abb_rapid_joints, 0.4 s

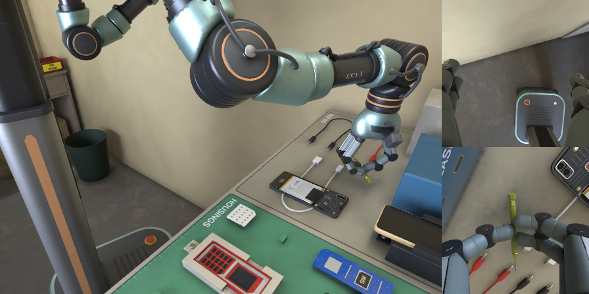R joints 11 34 77 34 -91 -155, 462 -474 31, -1 1 -100, -84 54 1, 0, tips 0 -10 130, 12 6 131, -12 6 131. L joints -4 2 130 1 -103 91, 440 241 161, 37 0 -93, 0 -100 0, 126, tips 0 75 145, 12 -74 147, -12 -74 147. Torso joints 794. Base. Camera -75 -741 398, 47 72 -51, 84 -55 0
T_ROB_R: MoveAbsJ [11.2,34.4,77.1,34.0,-90.8,-154.6], vmax, fine, tool0;
T_ROB_R: g_MoveTo 0.0;
T_ROB_R: Set_thumb [0.0,-10.1,130.1];
T_ROB_R: Set_index [11.5,6.1,131.2];
T_ROB_R: Set_middle [-11.5,6.3,131.3];
T_ROB_L: MoveAbsJ [-4.3,1.6,129.5,1.3,-103.3,91.0], vmax, fine, tool0;
T_ROB_L: g_MoveTo 126.1;
T_ROB_L: Set_thumb [0.0,75.1,145.4];
T_ROB_L: Set_index [11.5,-74.1,146.5];
T_ROB_L: Set_middle [-11.5,-74.1,146.5];
Set_torso [793.9];
Set_base [0.0,0.0,0.0];

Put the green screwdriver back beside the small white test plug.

T_ROB_R: MoveAbsJ [11.7,32.6,72.8,32.2,-87.1,-156.4], vmax, fine, tool0;
T_ROB_R: Set_thumb [0.0,6.9,118.2];
T_ROB_R: Set_index [11.5,-11.0,118.0];
T_ROB_R: Set_middle [-11.5,-11.9,115.1];
Set_base [0.0,0.1,0.0];
